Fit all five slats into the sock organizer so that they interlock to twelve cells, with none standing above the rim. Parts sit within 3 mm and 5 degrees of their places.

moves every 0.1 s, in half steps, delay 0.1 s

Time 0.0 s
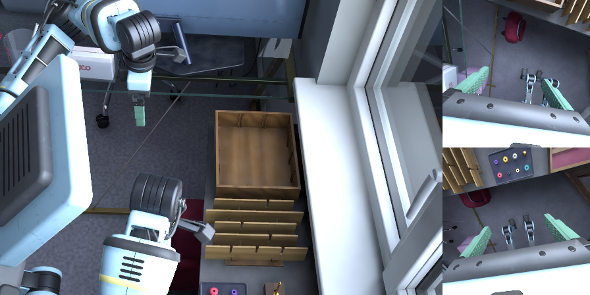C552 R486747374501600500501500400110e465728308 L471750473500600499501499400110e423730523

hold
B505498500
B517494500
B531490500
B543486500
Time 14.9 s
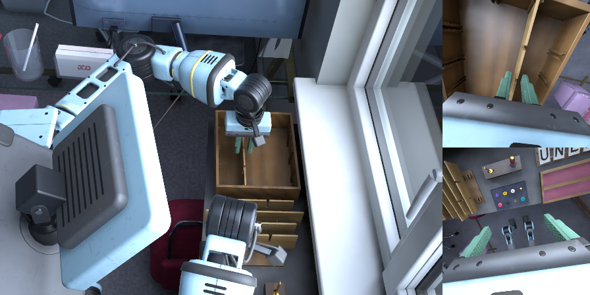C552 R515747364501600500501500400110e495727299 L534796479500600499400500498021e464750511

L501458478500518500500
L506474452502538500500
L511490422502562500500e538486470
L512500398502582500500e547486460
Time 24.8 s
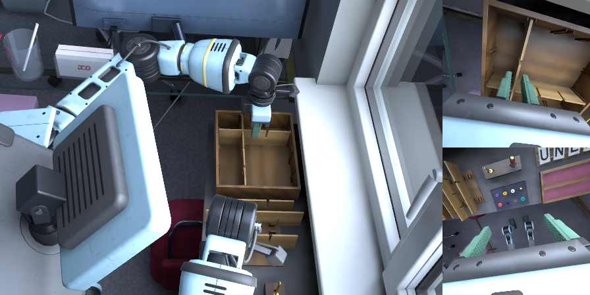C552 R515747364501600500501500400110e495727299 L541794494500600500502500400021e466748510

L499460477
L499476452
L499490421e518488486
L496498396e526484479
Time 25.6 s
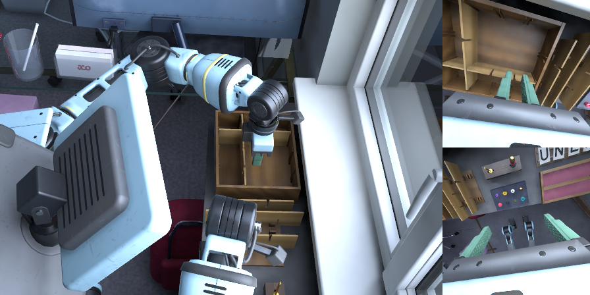C552 R515746364501600500501500400110e495727299 L540786464500600500502500400021e474743502

L497506394e538488456
L497506419
L497504452
L499502477
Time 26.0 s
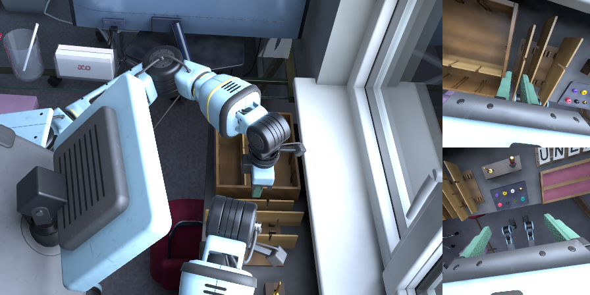C552 R515747364501600500501500400110e495728299 L539788440499600500502500400021e482741493

hold
hold
hold
hold
L500506500
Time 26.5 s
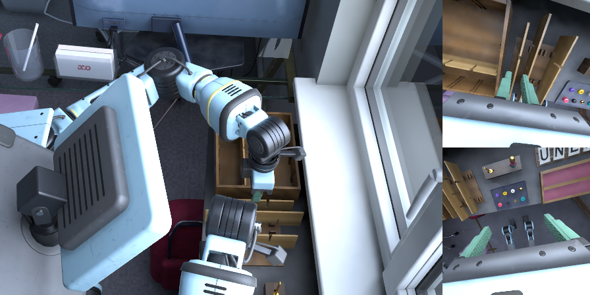C552 R515747364501600500501500400110e495727299 L539788438499600499502499400021e483741491

L500514500
L502524500
L502534500
L500538500
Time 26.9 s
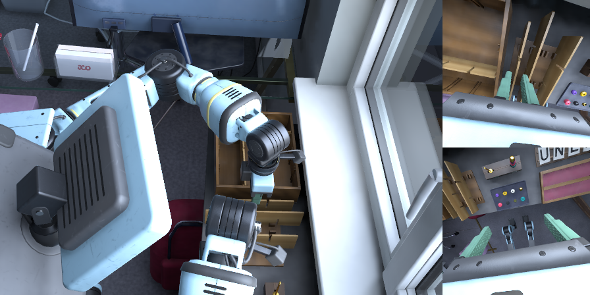C552 R515747364501600500501500400110e495728299 L539792438499600499502499400021e483743491

L500536500
L500526500
L500516500
L500508500
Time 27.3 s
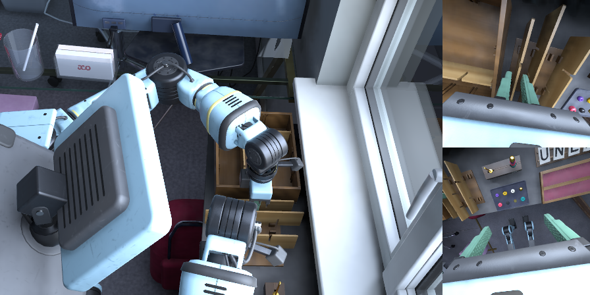C552 R515747364501600500501500400110e495728299 L539799438499600499502499400021e483746492

hold
L500500500
L500500500500500500479
hold
hold
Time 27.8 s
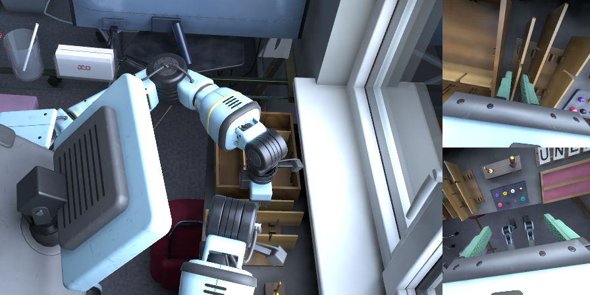C552 R515747364501600500501500400110e495728299 L539799438499600499502499400020e483747492

hold
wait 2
L500494500
L500484500
L500466500e499482498
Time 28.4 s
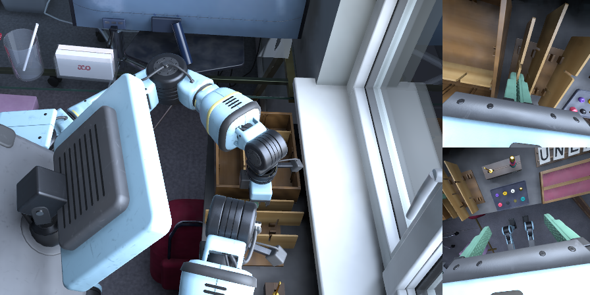C552 R515747364501600500501500400110e495728299 L539799438499600499502499400003e483747492

L498446500e497472497
L498432500e500466492
L500428500e500468492
L502438511e495472497
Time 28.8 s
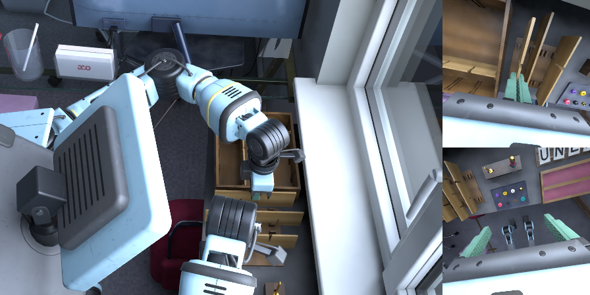C552 R515747364501600500501500400110e495728299 L539788438499600499501499400003e483741491

L502460527
L503480556
L504492585
L504498602
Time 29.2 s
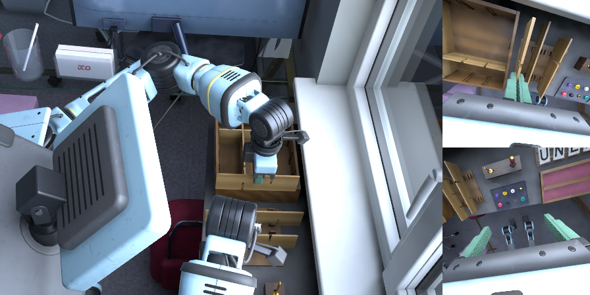C552 R515747364501600500501500400110e495727299 L540778445499600499501499400003e481738493

L505502608
L505504606502500499500e465504535
L504508600e470504530
L504506575e479504520
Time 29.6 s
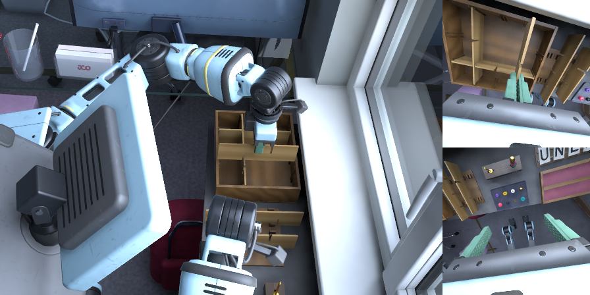C552 R515747364501600500501500400110e495728299 L541779468499600499501499400003e473740502

L502504544
L502502519
hold
L500500500
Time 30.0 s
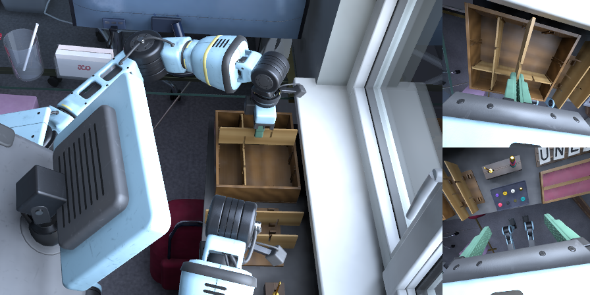C552 R515747364501600500501500400110e495727299 L542780479500600500501500400003e470741505

hold
hold
L500510498
L502520499500500502500
L502520499
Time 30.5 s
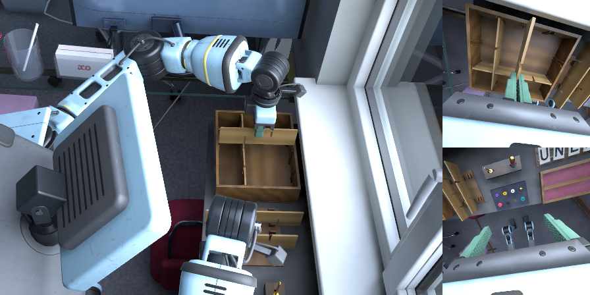C552 R515747364501600500501500400110e495727299 L542780479500600500502500400003e470741505

L500516498
L500514500
L500514500
L500516500
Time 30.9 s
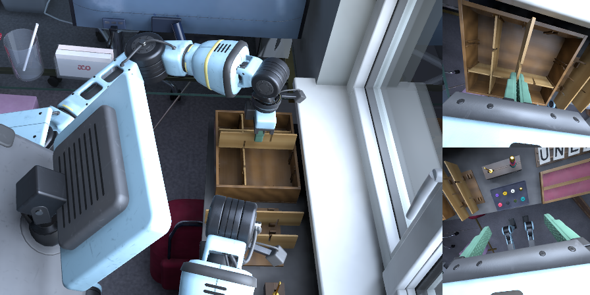C552 R515747364501600500501500400110e495727299 L542784479499600500502500400003e471743505

L500518500
L500522500
L500526500
L500528500
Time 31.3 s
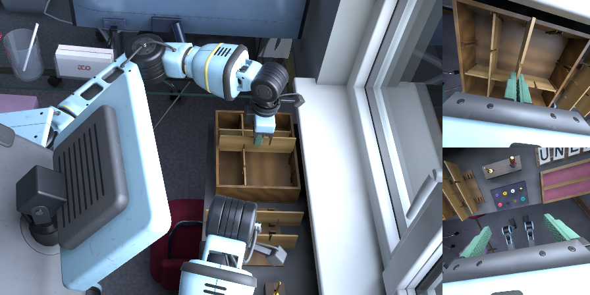C552 R515747364501600500501500400110e495727299 L542789479499600500502500400003e470745506

L500528500
L500528498
L500528498
L500522500
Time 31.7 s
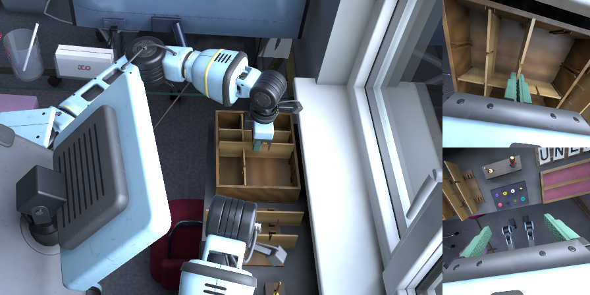C552 R515747364501600500501500400110e495727299 L542795479499600500502500400003e470747506

L500518500
L500514500
L500510498
hold
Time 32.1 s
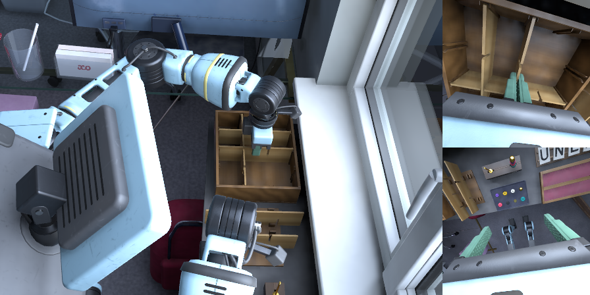C552 R515747364501600500501500400110e495727299 L542799479499600500502500400003e470749506

hold
L500502500498500500518
hold
hold
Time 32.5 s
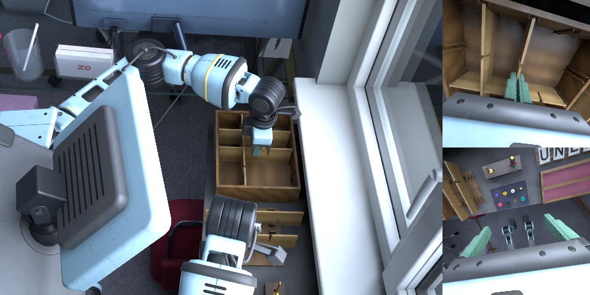C552 R515747364501600500501500400110e495727299 L542800479499600500501500400003e470749507

hold
hold
hold
L500500500
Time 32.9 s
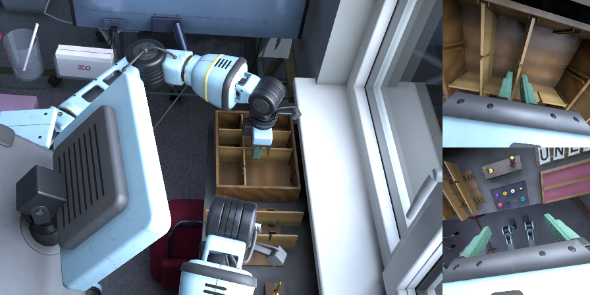C552 R515747364501600500501500400110e495727299 L542800479499600499501499400021e470749507

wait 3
L500498500
L500488500
L500474500e503480497
L500456500e501476496
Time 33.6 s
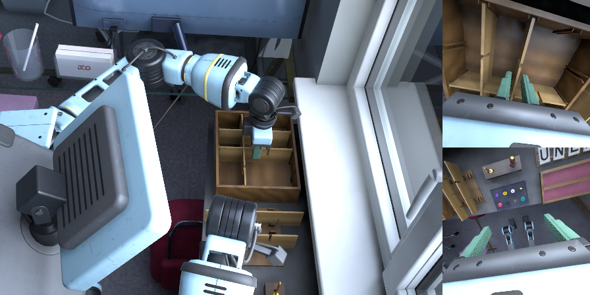C552 R515747364501600500501500400110e495727299 L542799479499600499502499400021e470749507

L499446498
L498452489
L500466473
L499484444
